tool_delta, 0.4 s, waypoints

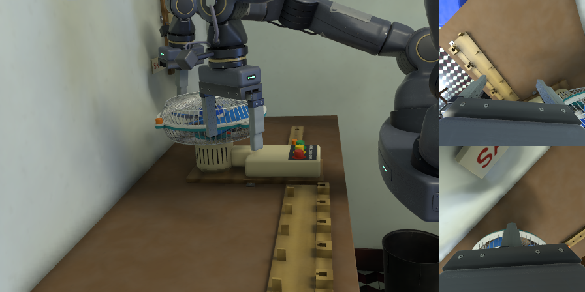R -115 223 1144, -10 99 10, 78 2 63, 0. L 6 226 735, 0 100 0, -62 0 78, 110. Base. Camera 407, -2 31 95, 100 8 0

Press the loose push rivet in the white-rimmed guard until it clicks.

R499500503499500500500 L500500500 B500501500
